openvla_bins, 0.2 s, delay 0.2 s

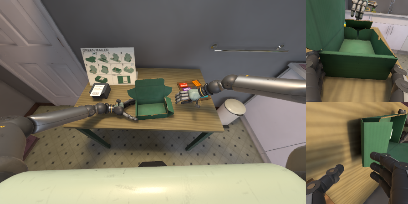R 192 -8 721, -67 33 66, -74 -32 -59, 53, tips 0 -36 145, 23 34 147, 0 35 146, -23 34 146. L -123 54 734, 97 5 23, 10 80 -59, 126, tips 0 77 144, 23 -76 146, 0 -74 146, -23 -73 147. Base. Camera 1460, 0 -59 -80

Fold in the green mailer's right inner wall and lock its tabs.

110 131 129 128 119 135 109 128 128 128 128 128 128 128 128 128 128 128 128 128 128 128 128 128 128 241 128 127 128 128 128 128 128 128 128 128 128 128 128 128 128
